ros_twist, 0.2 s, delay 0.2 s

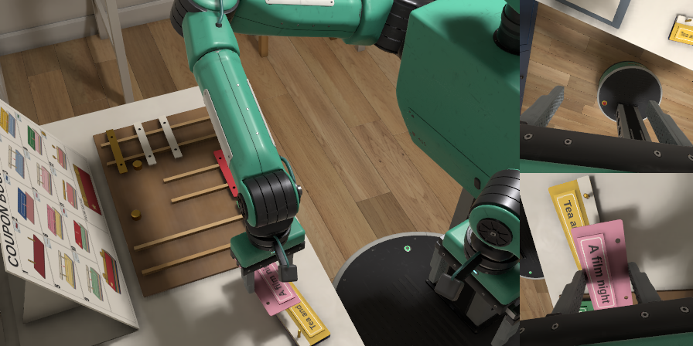R 545 5 69, 0 -1 -100, 100 -8 0, 57. L 401 280 233, 0 0 -100, 0 -100 0, 110. Base. Camera 905 539 1059, -36 -56 -75, -84 54 0

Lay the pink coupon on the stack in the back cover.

right_twist: {linear: {x: -0.056, y: 0.088, z: -0.041}, angular: {x: 0.00, y: 0.04, z: 0.12}}
right_gripper: {position: 0.048}
left_twist: {linear: {x: 0.000, y: 0.000, z: 0.000}, angular: {x: 0.00, y: 0.00, z: 0.00}}
left_gripper: {position: 0.110}
cmd_vel: {linear: {x: 0.000, y: 0.000}, angular: {z: 0.00}}
